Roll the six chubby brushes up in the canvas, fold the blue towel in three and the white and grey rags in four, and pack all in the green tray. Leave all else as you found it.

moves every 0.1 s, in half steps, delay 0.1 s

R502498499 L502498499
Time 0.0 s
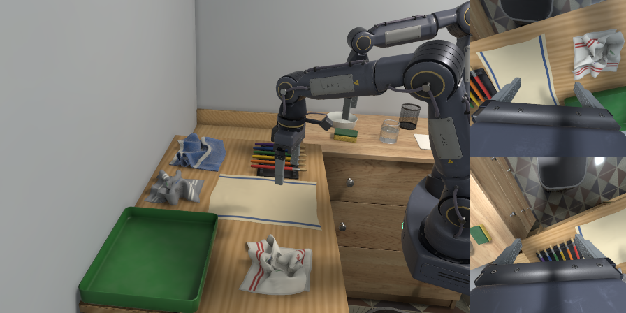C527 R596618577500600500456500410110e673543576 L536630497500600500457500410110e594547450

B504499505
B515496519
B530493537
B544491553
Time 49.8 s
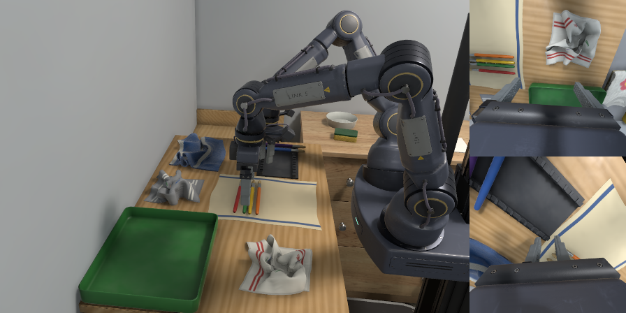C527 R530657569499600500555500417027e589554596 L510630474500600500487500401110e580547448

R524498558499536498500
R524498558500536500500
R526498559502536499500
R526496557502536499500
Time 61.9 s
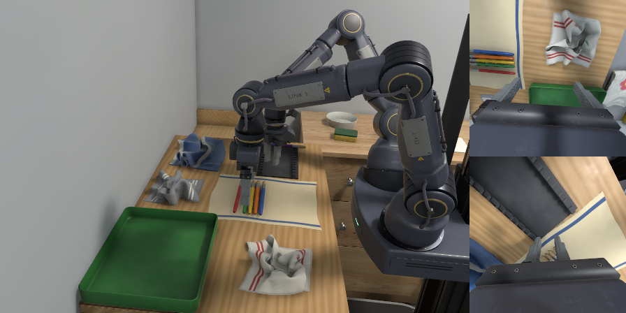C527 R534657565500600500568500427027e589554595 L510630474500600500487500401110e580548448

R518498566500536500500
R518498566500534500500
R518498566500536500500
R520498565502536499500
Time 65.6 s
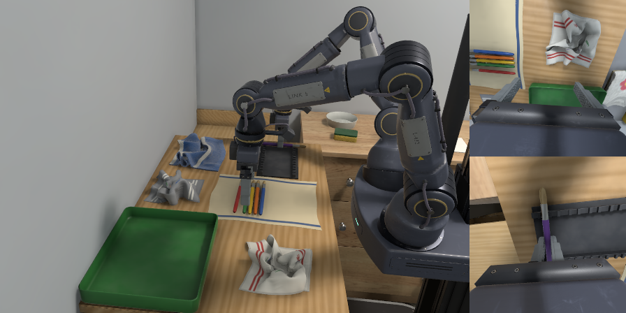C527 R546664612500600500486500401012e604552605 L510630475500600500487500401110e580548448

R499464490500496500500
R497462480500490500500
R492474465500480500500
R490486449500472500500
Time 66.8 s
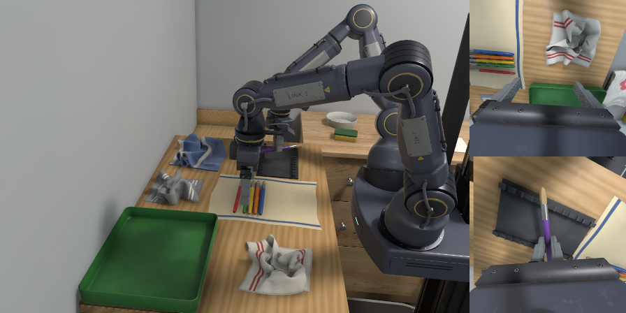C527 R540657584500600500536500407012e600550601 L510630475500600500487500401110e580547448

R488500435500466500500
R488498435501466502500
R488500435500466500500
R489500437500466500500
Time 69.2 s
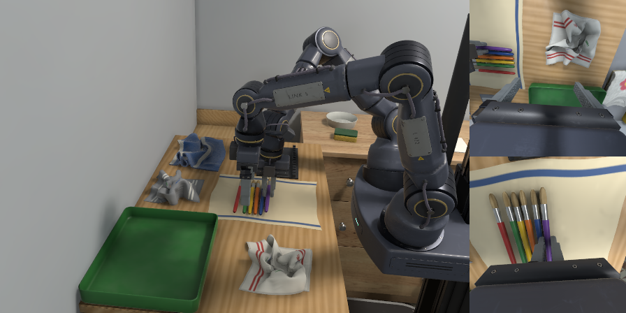C527 R529667528500600500599500486012e568565579 L510630474500600500487500401110e580547448

hold
hold
R500500500
R500502500
R501502502
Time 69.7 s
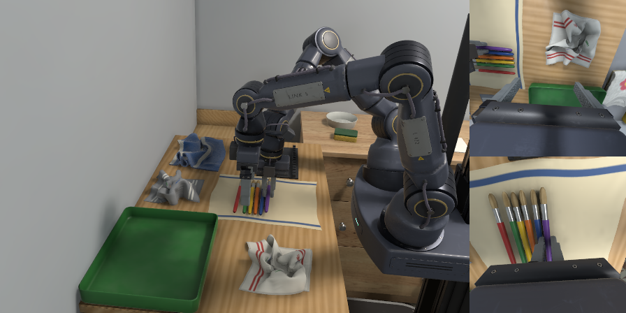C527 R528667528500600500599500486012e568565579 L510630474500600500487500401110e580547448

hold
hold
hold
R502502501500500500510
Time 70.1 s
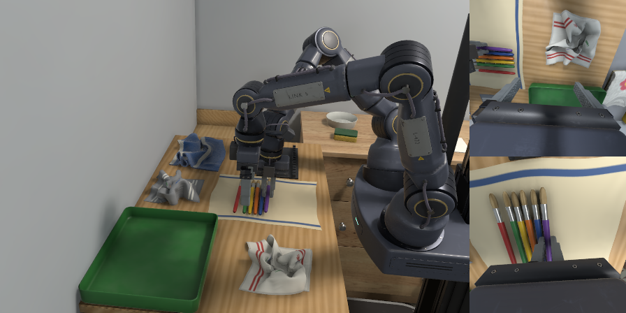C527 R528667528500600500599500486012e568565579 L510630474500600500487500401110e580547448

R502502501500500500505
hold
hold
hold
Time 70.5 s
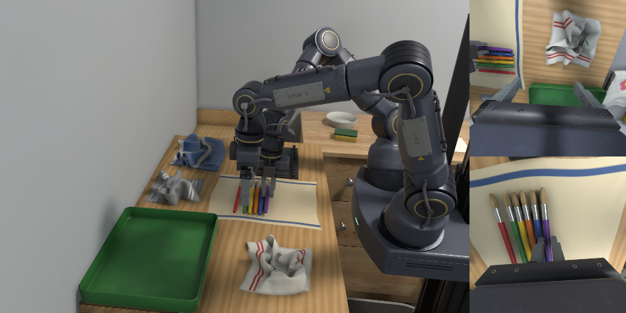C527 R528667528500600500599500486021e568565579 L510630474500600500487500401110e580547448

hold
hold
hold
hold
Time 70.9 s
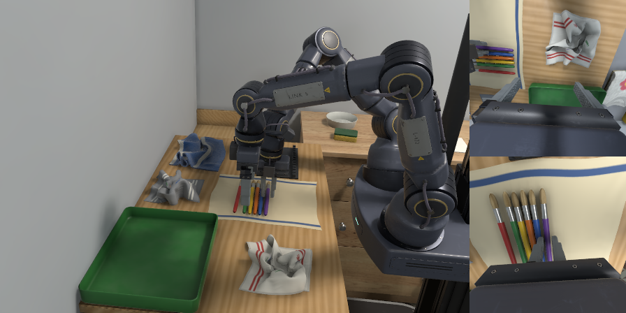C527 R528667528500600500599500486017e568565579 L510630474500600500487500401110e580547448

R502498499500500500515 L501500502500502500460
R502492499 L501502504500506500460
R502480501 L500506508500512500460
R501470502 L499510513500520500500
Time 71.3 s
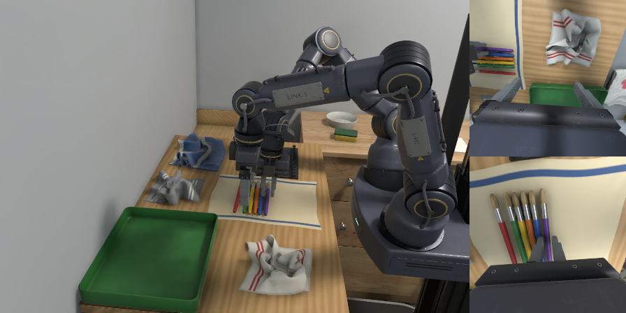C527 R528666528500600500599500486017e569565579 L510631475500600500484500401109e579548448

R495466505 L495514520500526500460
R490468509 L492518525500532500460
R485478512 L489518528501534502460
R479486516 L488520530501534502473
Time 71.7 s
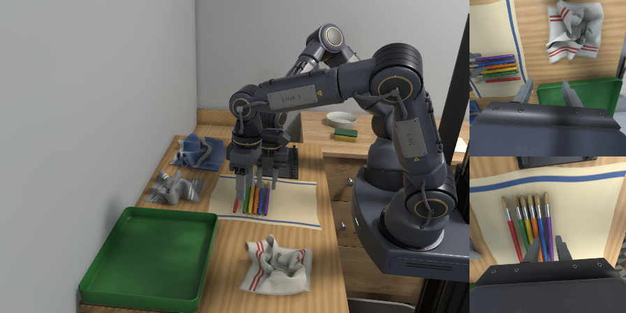C527 R526660530500600500599500486032e571563581 L508634480500600500462500408044e575549449

R474494519e489514513 L486520531500536500500
R472498520 L484520533500534500500
R472500520 L484520533500534500500
R474500519 L484520533500534500500
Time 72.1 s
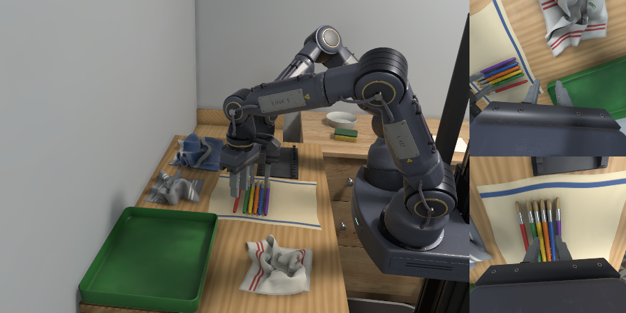C527 R521659533500600500599500486032e570564583 L505639486500600500442500418032e571552451

R473500522 L484520531501536502500
R473498522 L484520531501536502500
R473498522 L484520533500534500500
R472500520 L484520533500534500500
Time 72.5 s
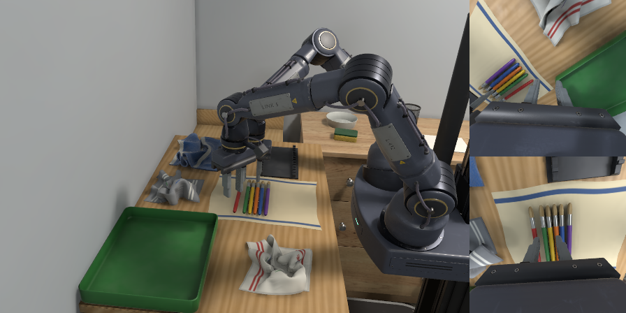C527 R515659537500600500599500486032e568567585 L501643492500600500423500436032e565555454

R470500520 L484522533500536500500
R472498520 L484520533501536502500
R473498522 L484520531501534502500
R473500522 L484520533500534500500
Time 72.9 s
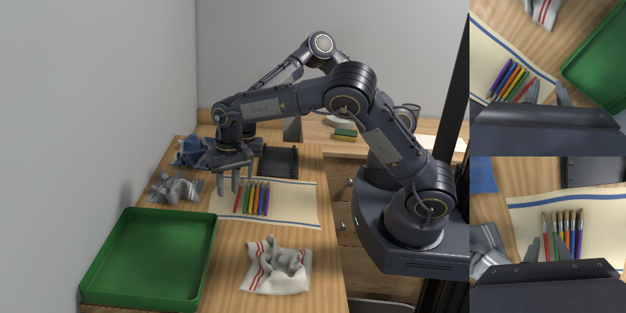C527 R509659542500600500599500486032e566569586 L497648499500600500410500457032e559560458

R472500520 L484520533500534500500
R472498520 L484520533500536500500
R474498519 L484520531501536502500
R474498519 L484520531501534502500
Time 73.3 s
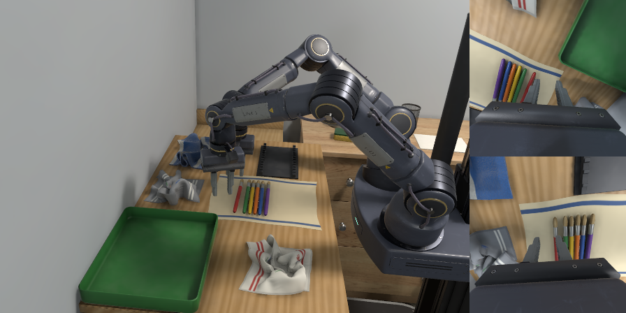C527 R503659546500600500599500486032e564572586 L493652506500600500402500482032e553565462

R474500518 L484520531500534500500
R474502519 L486522531500534500500
R478508516 L488526524500530500500
R483512513 L491528519501524502500
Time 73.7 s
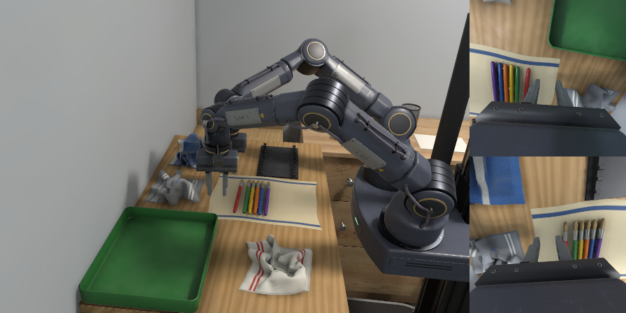C527 R496660551500600500599500486032e562576586 L490658513500600500400500509032e547573467

R491518506 L495532512
R497524503 L500534506500504500500
R500524500 L502530499
R500522500 L502526499
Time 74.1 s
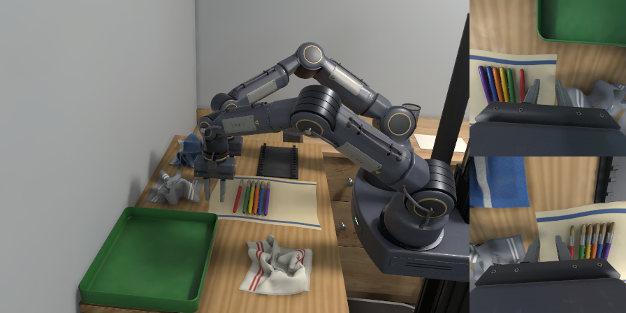C527 R495665552500600500599500486032e560579586 L489665515500600500401500514032e545576468

R502516501 L502518499
R502510501 L502510499
hold
L502500499
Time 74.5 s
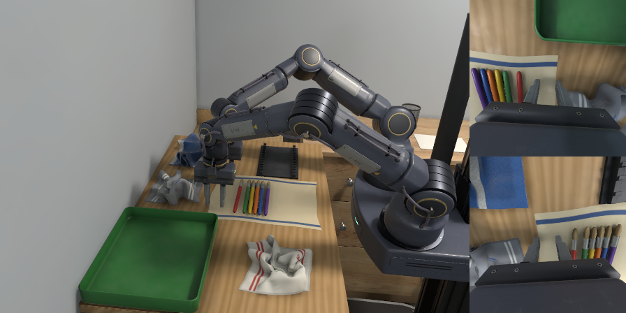C527 R495667552500600500599500486032e559580586 L489668515500600500401500514032e544577468

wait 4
L504496499
hold
hold
hold
L502500499
R502500499 L504502499
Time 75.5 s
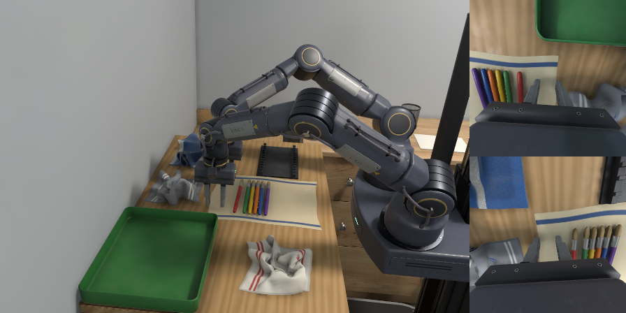C527 R495667552500600500599500486032e559580586 L489667515500600500401500514032e544577468

R502504499 L504504499
R502506499 L504504499
R504508499 L504508499
R504508499 L504510501
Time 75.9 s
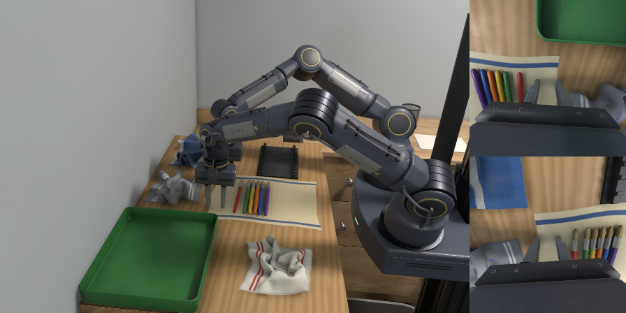C527 R495669552500600500599500486032e559580586 L489669515500600500401500514032e544577468

R504510499 L504510501
R502508499 L504506499
L504504499
R502502499
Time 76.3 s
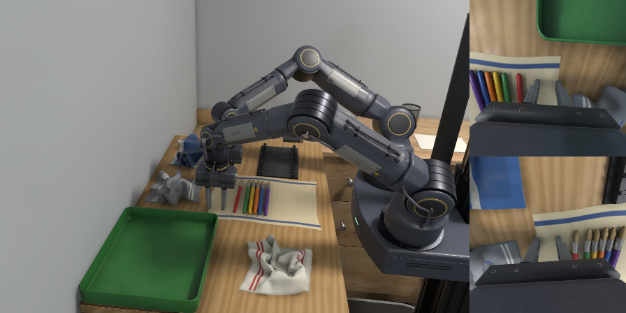C527 R495670552500600500599500486032e559581586 L490670515500600500401500514032e544578468

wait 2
R502502499500500500497 L504502499500500500497
R504502501500500500496 L506502498500500500496
R504502501500500500508 L504502499500500500508
hold
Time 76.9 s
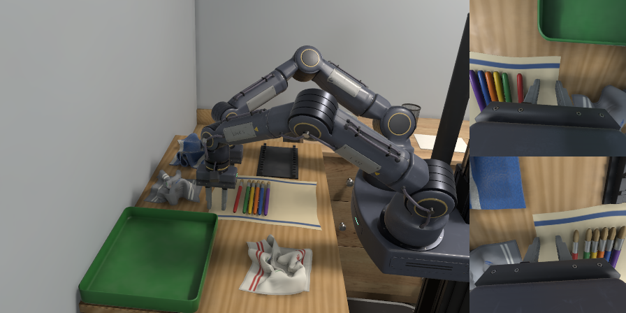C527 R495670552499600500599501486028e559581586 L490670515500600500401500514028e544578468

R502502499500500500497 L502502499500500500497
hold
hold
hold
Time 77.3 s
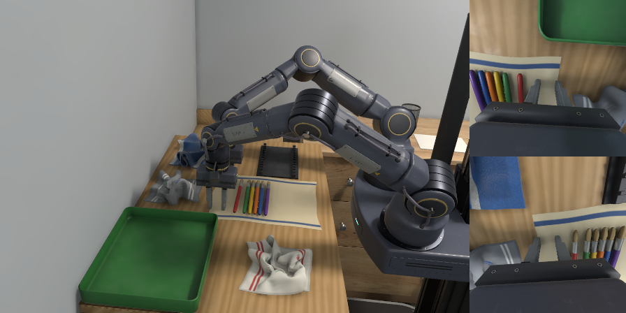C527 R495670552499600500599501486026e559581586 L490670515500600500401500514030e544578468

R502502499500500500497 L502502499500500500497
hold
R502502501500500500497 L502502499500500500497
hold
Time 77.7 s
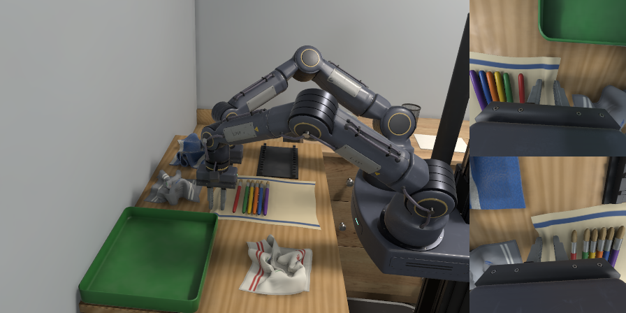C527 R495670552499600500599501486020e559581586 L490670515500600500401499514021e544578468

R502502501500500500497 L502502499500500500497
hold
R502502499500500500497 L502502499500500500497
hold
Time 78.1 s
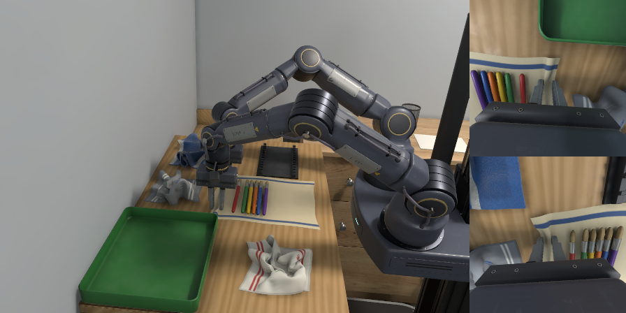C527 R495670552499600500599501486014e559581587 L490670515500600500401499514015e544578468

R504502499499500498497 L502502499500500500497
hold
R502502501500500500497 L502502499500500500497
hold
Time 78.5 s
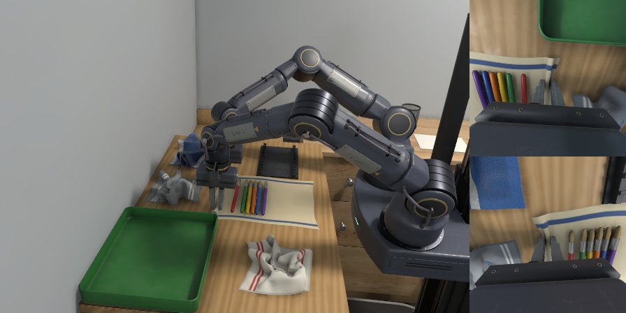C527 R495670552500600500599500486008e559581587 L490670515499600500401499514009e544578468

L502502499500500500497
hold
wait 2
R504502501 L504502499
R506502500 L506502498
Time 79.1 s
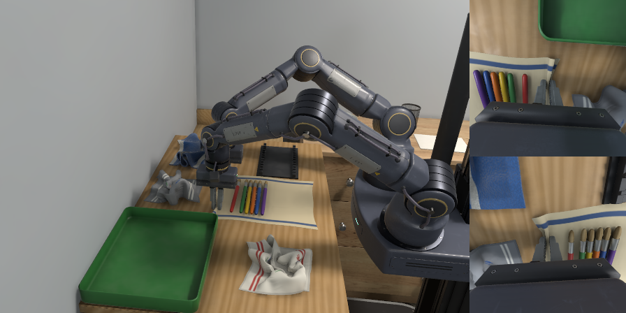C527 R495670552500600500599500486008e559581587 L490670515499600500401499514007e544577468

R508502500 L508502498
R510502499 L510502497
R512502499 L512502497
R510502499 L510502497
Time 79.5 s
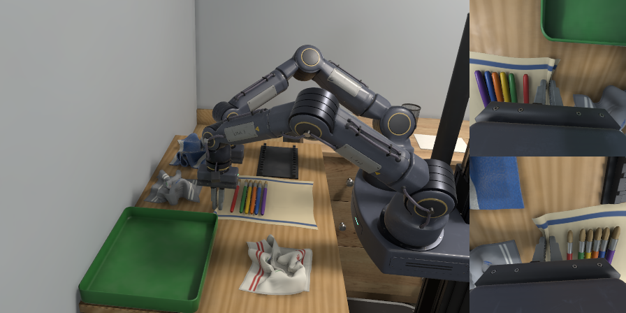C527 R496670552499600500599500486008e559580587 L491670515499600501401499514007e544577468

R508502500 L508502498
R506502500 L506502498
R506502500 L506502498
hold
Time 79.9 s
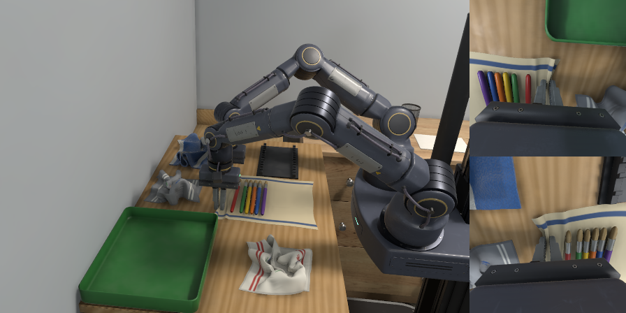C527 R497670551499600500599501486008e560579587 L492670515499600501401499514007e545576467

hold
hold
hold
hold
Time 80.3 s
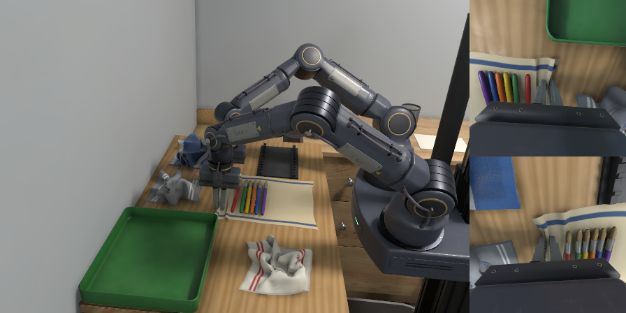C527 R497670551499600500599500486008e560579587 L492670514499600501401499514007e545576467

hold
hold
hold
R504502501502498499497 L504502499499500498497
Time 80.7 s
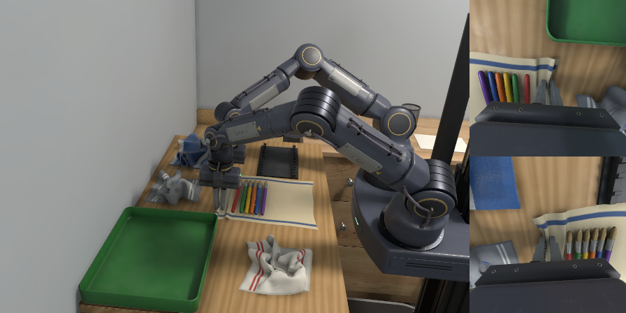C527 R497670551499600500599500486008e560579587 L492670514499600501401499514007e545576467

hold
R502502499500500500497
R502502499499500498497
R502502501499500498497
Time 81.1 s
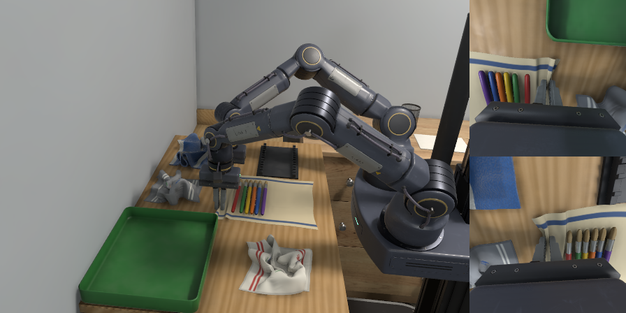C527 R497670551499600500599501486007e560579587 L492670515500600500401500514006e545576467

R504502501500500500500
hold
R502502501500500500497
hold
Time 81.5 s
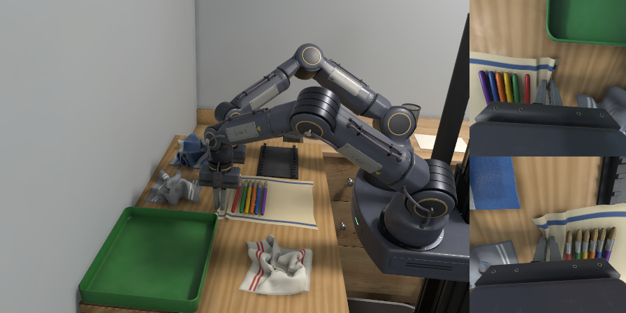C527 R497670551500600500599500486006e560579587 L492670515500600500401500514006e545576467

hold
R504500499 L504500499
R504496501501500502500 L504496499499500502500
R506490500 L506490498499500504500
R508482500501500504500 L506482498
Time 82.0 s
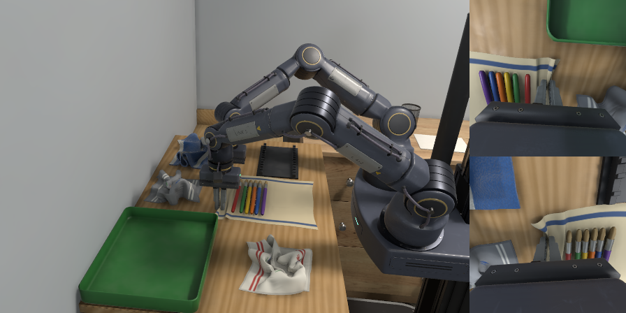C527 R498670551499600500599501486006e560579587 L492670514500600500401500514006e545576467

R512476497502500506500 L508478498502500506500
R514474498502500508500 L512476499502500508500
R516478498500500508500 L516476498501500510500
R518480497501500510500 L518478497501500510500
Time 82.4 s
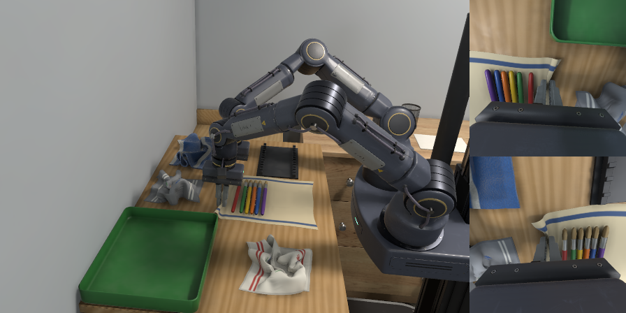C527 R500665551495600501599505486006e564573588 L494666514495600501401495514006e549570466

R520482499501500512500 L520482497501500512500
R522482498504500514500 L520484497501500512500
R522486498503500512500e522478506 L522486498501500512500
R522488496501500512500 L522488498501500512500
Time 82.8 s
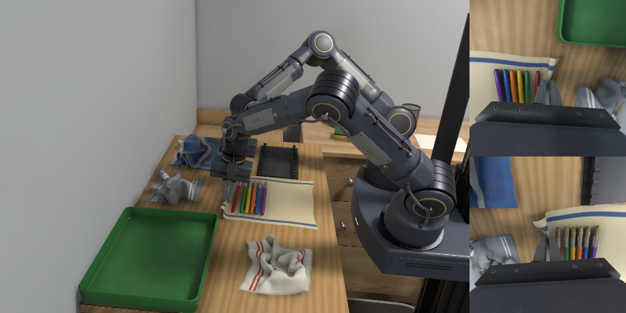C527 R503662551487599502598513486006e568568589 L497662514487599502402487514006e553565464

R524490498501500512500 L524488496501500512500
R526490497501500512500 L526490495501502512500
R526492497501500512500 L526492497501500512500
R526494497502500514500 L526494497502500514500
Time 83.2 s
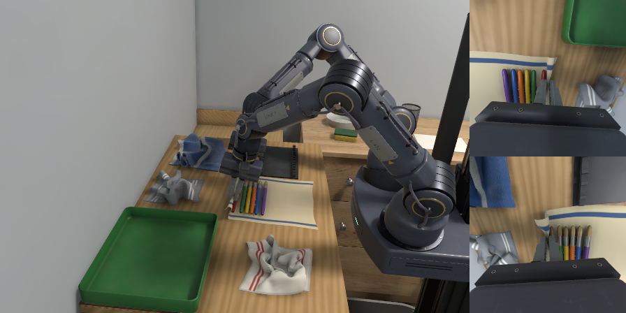C527 R508660550478597503596523486006e575562589 L503660513477597503404477514006e560558463

R524496498502500514500 L524496498502500514500
R526496497501500512500 L526498495502500514500
R524498496501500512500 L526498495501500512500
R524498498504500514500 L526498495501500512500
